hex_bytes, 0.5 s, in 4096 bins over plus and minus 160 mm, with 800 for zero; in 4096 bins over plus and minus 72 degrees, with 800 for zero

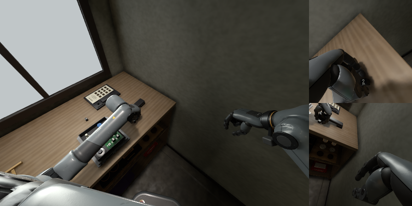R 321 448 253, 0 100 0, -40 0 92, 7, tips 17 30 124, 25 63 125, 6 44 75, -13 40 67. L -125 621 416, -13 99 -8, -58 -15 -80, 11, tips 17 -27 124, 25 -66 125, 6 -44 75, -13 -40 67. Base. Head 11 48. Camera 642, 0 75 66, 100 0 0

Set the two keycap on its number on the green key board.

800800800800800800EBB800800800800800800800800800800800800800800800800800800FFF7FF7938007EF867801800800800800800800800800800800800
